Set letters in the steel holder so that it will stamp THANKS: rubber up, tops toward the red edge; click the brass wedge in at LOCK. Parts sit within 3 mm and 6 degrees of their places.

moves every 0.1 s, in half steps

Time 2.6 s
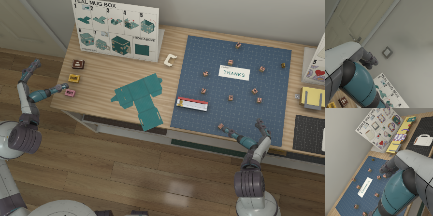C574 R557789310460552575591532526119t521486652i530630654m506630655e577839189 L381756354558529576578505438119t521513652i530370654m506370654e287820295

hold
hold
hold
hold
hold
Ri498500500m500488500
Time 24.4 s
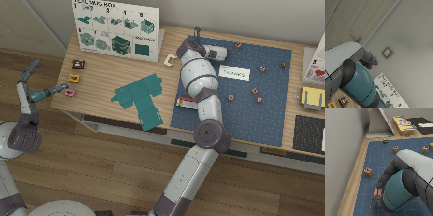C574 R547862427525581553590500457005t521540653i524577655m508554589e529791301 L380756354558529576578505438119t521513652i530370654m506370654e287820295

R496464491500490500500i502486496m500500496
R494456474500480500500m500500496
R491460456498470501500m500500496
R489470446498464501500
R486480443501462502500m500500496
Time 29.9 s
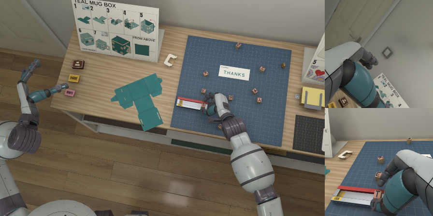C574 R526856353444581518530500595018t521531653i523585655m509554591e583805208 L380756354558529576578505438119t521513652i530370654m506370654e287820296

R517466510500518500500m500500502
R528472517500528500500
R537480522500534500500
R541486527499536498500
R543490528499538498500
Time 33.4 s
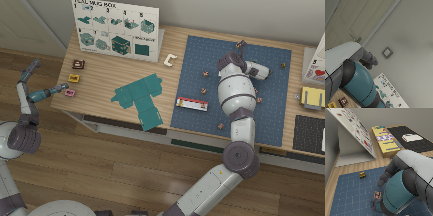C574 R595857399535581547580500440018t521531653i523585655m509554593e553785279 L380756354558529576578505438119t521513652i530370654m506370654e287820295

R511522500
R506522500
R503520501
R500516500t500501500e502514499
R500510500t500504500i500496500
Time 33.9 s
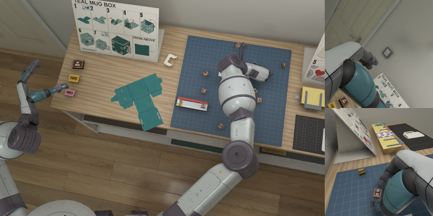C574 R596862399535581547580500440017t521532653i523585655m509554593e553789280 L380756354558529576578505438119t521513652i530370654m506370654e287820295

R500506500t500508500i501492500
Rt500509500i501490500
Rt500503499i500497499m500500499
Rt501507498i501494498m500500497
Rt501512496i502489496m500499496
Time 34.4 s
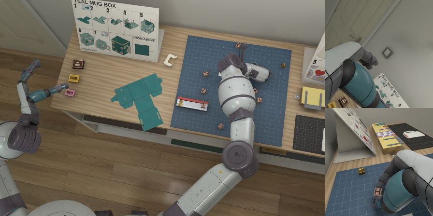C574 R596863399535581547580500440006t522539652i524578654m509554591e553789280 L380756354558529576578505438119t521513652i530370654m506370654e287820295

Rt501512497m500500496
R500498500m500500496
R499482498498496501500m500500496
R493466494498490501500i501489497m500500496
R479458485500480500500t501511497m500500496
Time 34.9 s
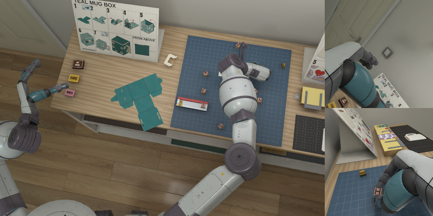C574 R595858398532582548583500444005t521540652i524577654m509554585e555787278 L380756354558529576578505438119t521513652i530370654m506370654e287820295

R465462477500470500500
R458470471500466500500m500500496
R456480470501464502500
R454486471501462502500
R451490470501462502500m500501498
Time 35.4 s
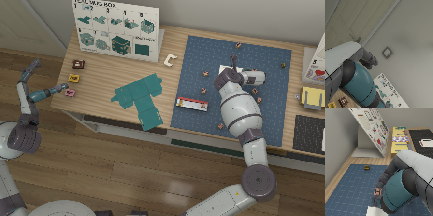C574 R582851390515581556597500474005t521540652i524577654m509554580e567783259 L380756354558529576578505438119t521513652i530370654m506370654e286820295

R451492470501464502500
R451492470500464500500
R451494468500462500500
R451496468501462502500
R451496468501464502500
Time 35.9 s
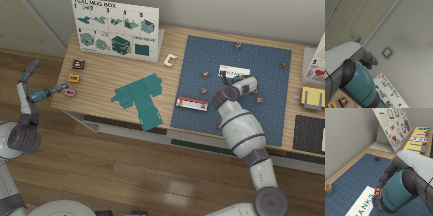C574 R568849382496581558600499508006t521540652i524577654m509555579e576786241 L380756354558529576578505438119t521513652i530370654m506370654e286820295

R451498470501464502500
R451498470499462503500
R451498470499462503500
R449498471501464502500
R449500471501464502500
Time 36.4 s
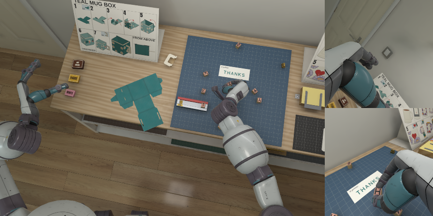C574 R553848373477582553591500541006t521540652i524577654m509555579e581792226 L380756354558529576578505438119t521513652i530370654m506370654e286820295

R449500471501462502500
R450500473501462502500
R452502472501462502500
R452502472501462502500
R450502473501464502500
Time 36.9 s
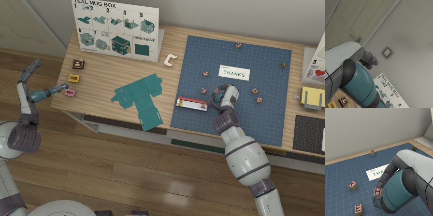C574 R539848365460581542572499570006t521540652i524577654m509555579e583799215 L380756354558529576578505438119t521513652i530370654m506370654e287820295

R450504473499464503500
R453506474499462503500
R453506474501462502500
R454506475500464500500
R456508477498464501500
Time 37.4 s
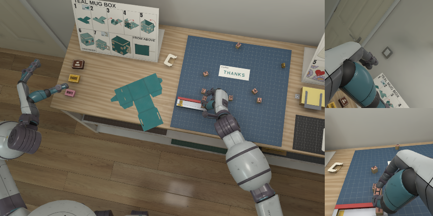C574 R525850357449582526544499590006t521540652i524577654m509555579e583802210 L380756354558529576578505438119t521513652i530370654m506370654e287820295

R465514482499468503500
R474518489501474502500
R487514494501484502500
hold
hold
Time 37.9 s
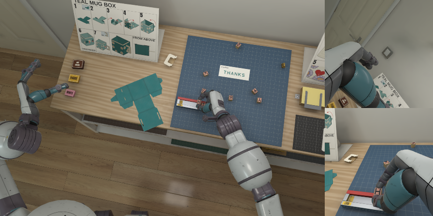C574 R520852354445581518529499596006t521540652i524577654m509555579e583802210 L380756354558529576578505438119t521513652i530370654m506370654e287820295

hold
R501510497496500501500
R500522496494500502500
R501524497
R502518499
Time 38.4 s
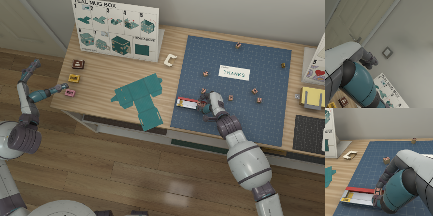C574 R520856353444581515529502596006t521540652i524577654m509555579e583802211 L380756354558529576578505438119t521513652i530370654m506370654e287820295

R502514499
R502512499
R504510499
R504508499
R504508499
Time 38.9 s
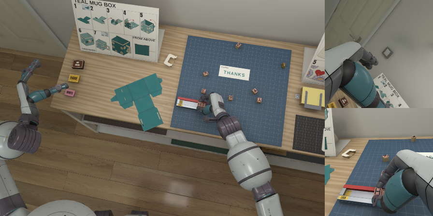C574 R521859353444581516529502596006t521540652i524577654m509555579e583803211 L380756354558529576578505438119t521513652i530370654m506370654e287820295

R502508499
hold
hold
Rt501508498i501492498m500501500
Rt500503499i500497499m500501500
Rt500499500i500501500m500499500
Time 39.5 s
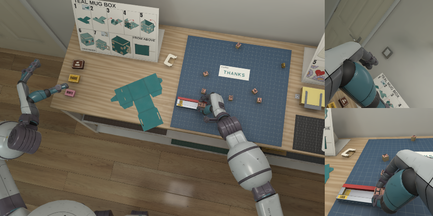C574 R521860353444581516529502596007t522540652i523578654m509556579e583803211 L380756354558529576578505438119t521513652i530370654m506370654e287820295

Rm500499500
Rt500499500
Rt500498500i500500499
Rt500496500i500502500
Rt499495500i499504500
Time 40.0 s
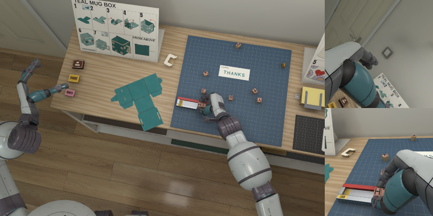C574 R521860353444581515529502596010t522537652i523580654m509555579e583803211 L380756354558529576578505438119t521513652i530370654m506370654e287820295

hold
Rt500499500
R500500500
R500494500
R500486500t500498501i500502501m500500514
R503472503499496496500t500500501i500501500
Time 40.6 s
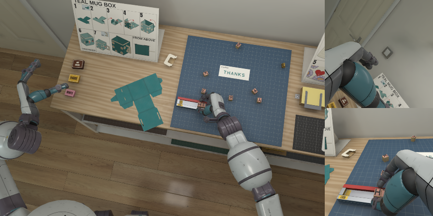C574 R521858353444581516529502596014t521534653i523584654m509554582e583803210 L380756354558529576578505438119t521513652i530370654m506370654e287820295

R510462504498492490500t501505499i501496499m500500509
R525462509495486483500t501500500i499500500m499500503
R539470512494480474500t500498501i500500501
R547478516495478472500t500496501
R550484517495478472500
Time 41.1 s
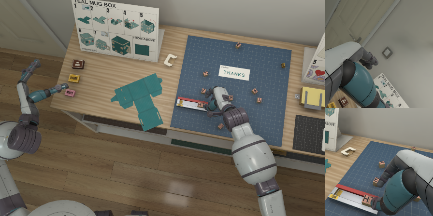C574 R530850355458590506516501599015t522533654i523584655m508554592e583798215 L380756354558529576578505438119t521513652i530370654m506370654e287820295

R550488517496478469500e497480529
R552490516496478469500e498484527
R551494514499480470500
R551494514501480470500
R553496513501478470500
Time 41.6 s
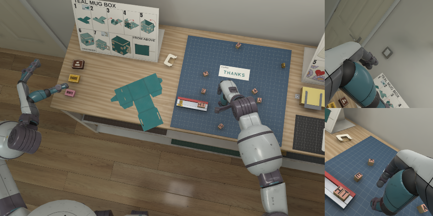C574 R545848359484599498495501600015t522533653i523583655m508554592e581793222 L380756354558529576578505438119t521513652i530370654m506370654e287820295

R553496513503478471500
R553500513505478470500
R552502512505478470500
R552502512506478472500
R552504512508478471500
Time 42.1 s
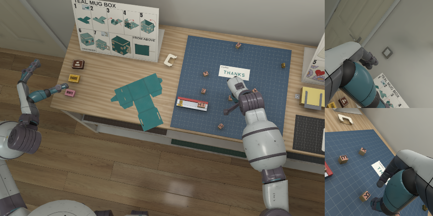C574 R561848363512599502474501597015t522533653i523583655m508554592e581791224 L380756354558529576578505438119t521513652i530370654m506370654e287820295

R552506512510480470500
R551506510510480472500
R551508508511478474500
R551510508513478473500
R551516508513478473500
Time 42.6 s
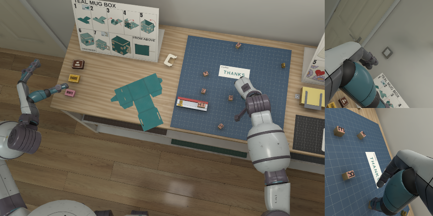C574 R576850366535592517455500589015t522533653i523583655m508554592e581793222 L380756354558529576578505438119t521513652i530370654m506370654e287820295

R546520507514480475500
R535526506513484480500
R522530502509488486500
R511520500505492491500
hold
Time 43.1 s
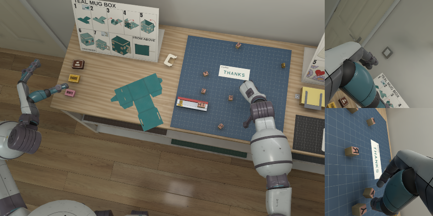C574 R585856368546583531443500582015t522533653i523583655m508554592e582797218 L380756354558529576578505438119t521513652i530370654m506370654e287820295

hold
hold
R503506507
R506512515
R504518516
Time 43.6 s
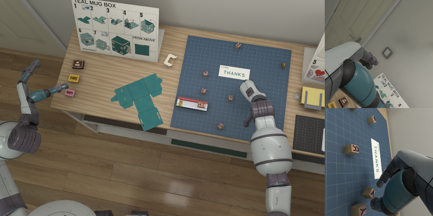C574 R585857370546583532443500582015t522533653i523583655m508554592e582796220 L380756354558529576578505438119t521513652i530370654m506370654e287820295

R503520507
R501518502
R500514500t500503500i500497500
Rt499506500i500494500
R501504497i500494500
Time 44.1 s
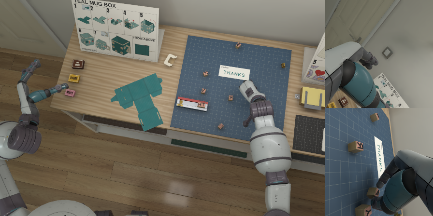C574 R585861371546583532443500582010t521536653i523580655m508554592e582795222 L380756354558529576578505438119t521513652i530370654m506370654e287820295

Rt500505500i501494500
Rt500501500i500498500
Rt501505498i501494498m500500499
Rt501510497i501489496m501500496
Rt502514496i502487496
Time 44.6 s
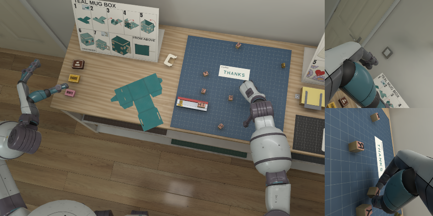C574 R586861370546583532443500582006t521538653i524576654m509554590e582796221 L380756354558529576578505438119t521513652i530370654m506370654e287820295

R500498500m500500496
R498484501500502500500i502488496m500500496
R491466499500504500500m500500496
R468454496500512500500m500500496
R442452491500520500500
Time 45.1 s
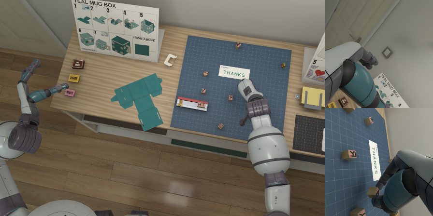C574 R581854369548583529449500586005t521539653i524575654m509554584e582795221 L380756354558529576578505438119t521513652i530370654m506370654e287820295

R419460487500526500500m500500496e501498504
R408472485500530500500e499494513
R401484484500532500500
R399486484500532500500m500501498
R398490483499532498500
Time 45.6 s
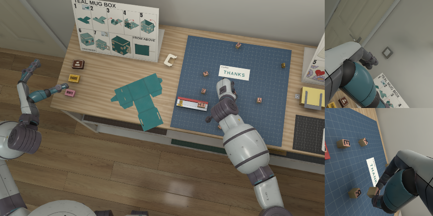C574 R556848364554583514475500597006t521539653i524575654m509555580e581792225 L380756354558529576578505438119t521513652i530370654m506370654e287820295

R398494483499532498500
R398500483498532501500e475462572
R399502484498530501500e468462582
R399506484498530501500e460458589
R403506483498530501500e453456592
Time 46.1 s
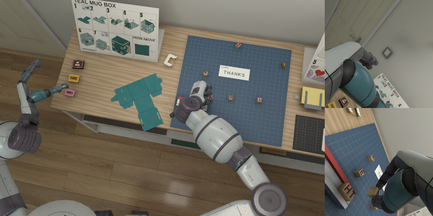C574 R528848359556583499504499600006t521539653i524575654m509555579e574781245 L380756354558529576578505438119t521513652i530370654m506370654e287820295

R414510485497528499500e454466585
R428512488497526499500
R447518491498520501500
R465520494498514501500
R484514498
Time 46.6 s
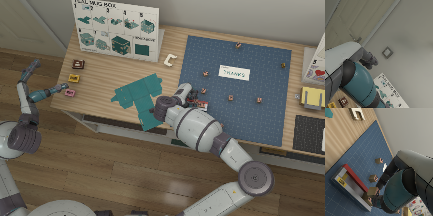C574 R513852355555583488522500597006t521539653i524575654m509555579e563775262 L380756354558529576578505438119t521513652i530370654m506370654e287820295

hold
hold
hold
R502510499494504500500
R504520500489506500500
R503522501494504500500
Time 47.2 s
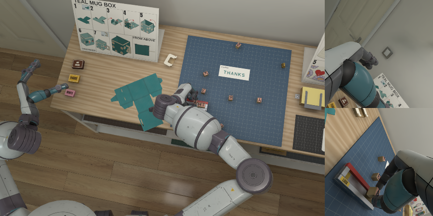C574 R514854355554582483525504597006t521539653i524575654m509555579e562775265 L380756354558529576578505438119t521513652i530370654m506370654e287820295

R500518500498502501500
R502514499
R502510499
R504510499
R504510500
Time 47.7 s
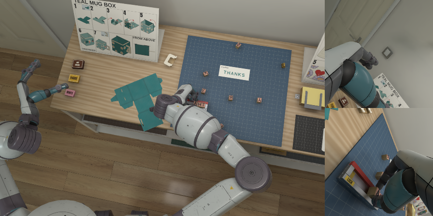C574 R514858355554582482526505597006t521539653i524576654m509555579e561776266 L380756354558529576578505438119t521513652i530370654m506370654e287820295

R504508499
R502506499
hold
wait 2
Rt501507498i501494498
Rt499500500i500500501
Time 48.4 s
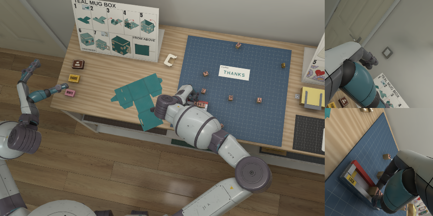C574 R514859355554582482526505597007t521538653i524576654m509555579e561776266 L380756354558529576578505438119t521513652i530370654m506370654e287820295

Rt500499500i500501500
hold
Rt500499500i500500499
Rt500499500i500501500
Rt500495500i499505500m500500501
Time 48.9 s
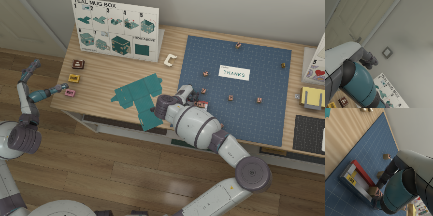C574 R515859355554582482526505597010t521536653i524578654m509555579e562776266 L380756354558529576578505438119t521513652i530370654m506370654e287820295

Rt500494500i499508500m500499506
Ri499506500m500499505
Rt500498500m500499509
R500496500m500500507
R500490500m500500506
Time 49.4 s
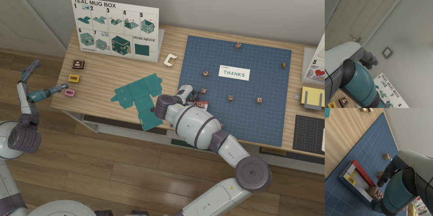C574 R515859355554582482526505597018t521531653i523585654m509554590e562776266 L380756354558529576578505438119t521513652i530370654m506370654e287820295

R501480497501502502500
R505468496502504506500m500501502
R512464491505508513500
R522466480509514522500
R530474473510516526500
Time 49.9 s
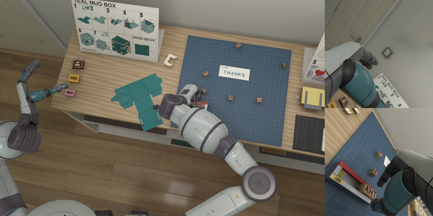C574 R518851352542589482533504594018t521531653i523585654m509555592e566776258 L380756354558529576578505438119t521513652i530370654m506370654e287820295

R533482470511518528500
R531488470512518530500
R531492470513518527500
R533494470515518526500
R534496467515518526500
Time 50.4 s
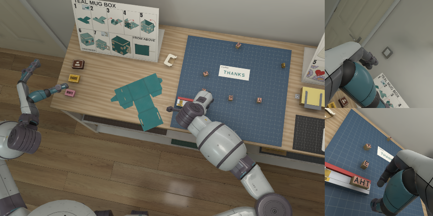C574 R525848344514598489548503588018t521531653i523585654m509555592e577785237 L380756354558529576578505438119t521513652i530370654m506370654e287820295

R534498467515518526500
R534498467517518526500
R534500467519518525500
R532504466518518523500
R532506466518518523500
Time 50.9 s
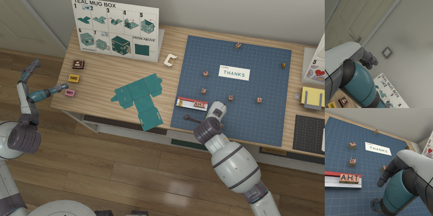C574 R533848335490599506561502579018t521531653i523585654m509555592e583799214 L380756354558529576578505438119t521513652i530370654m506370654e287820295

R532506466520518524500
R532508466522518522500e500554409
R531510464522518522500
R529514465523518521500
R528518467523518519500
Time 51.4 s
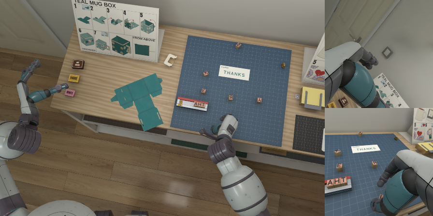C574 R541850327473592529574500568018t521531653i523585654m509555592e582815189 L380756354558529576578505438119t521513652i530370654m506370654e287820295

R524524473522516517500
R516532481518512512500
R508528488510508509500
hold
R500504500
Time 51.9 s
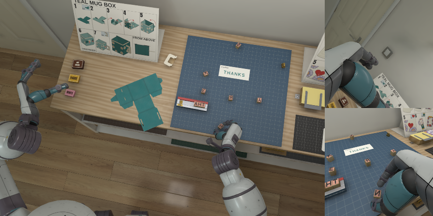C574 R544855324468586541579500561018t521531653i523585654m509555592e579824176 L380756354558529576578505438119t521513652i530370654m506370654e287820295

hold
hold
R505504507
R510512513
R510520513
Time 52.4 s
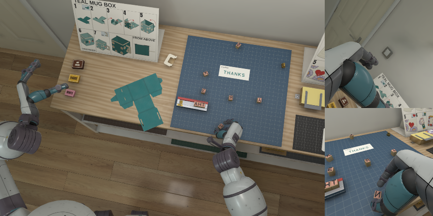C574 R545857326468586541579500561018t521531653i523585654m509555592e579823177 L380756354558529576578505438119t521513652i530370654m506370654e287820295

R505524507
R501520502502500499500
R500514500t501502500
R500510500t500505500i500496500
R500506500t501509500i501493500
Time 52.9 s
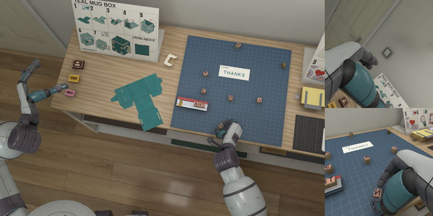C574 R545862326468585541579500561014t521534653i523583655m509555592e579824177 L380756354558529576578505438119t521513652i530370654m506370654e287820295

Rt500504500i501490500
Rt500504500i500496500
Rt500499500i500501500
Rt500506499i500497499m500500499
Rt501510497i502491497m500499496
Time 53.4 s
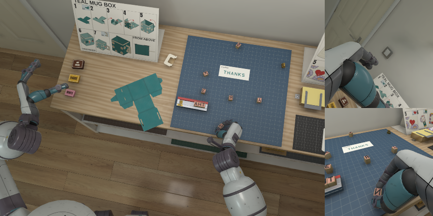C574 R545862326468585541579500561007t522539653i523578655m509555592e579824177 L380756354558529576578505438119t521513652i530370654m506370654e287820295

R500498500t501514496i502487496
R500484500m500500496
R497466503500496500500i502488497m500500496e503486507
R483454516500490500500m500500496e507480523
R469450530500482500500m500500496
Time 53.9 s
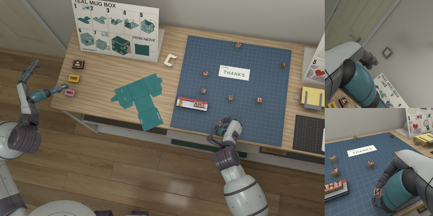C574 R543854329466585540576500565005t522540653i524577654m509554585e580821179 L380756354558529576578505438119t521513652i530370654m506370654e287820295

R454456546500474500500m500500496
R441470556500468500500
R432482562500466500500m500500496
R432490562500466500500
R434496561500466500500
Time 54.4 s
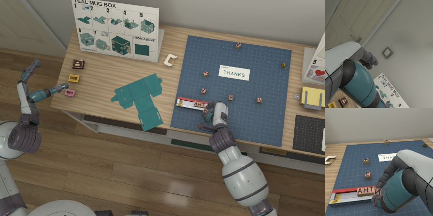C574 R525848343456586527553500585005t522540653i524577655m509554580e583810198 L380756354558529576578505438119t521513652i530370654m506370654e287820295

R435502558501468502500m500501499
R442508553501470502500
R451514545501474502500
R466518533502480499500
R480522519502488499500
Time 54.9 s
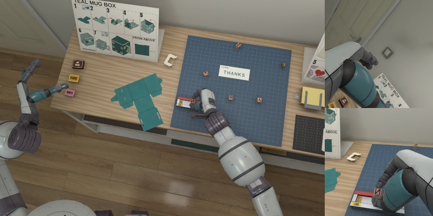C574 R512851355452586516531500595006t521540653i524577655m509555579e582798216 L380756354558529576578505438119t521513652i530370654m506370654e287820295

R490516508501494502500
hold
hold
hold
R500510496500504500500
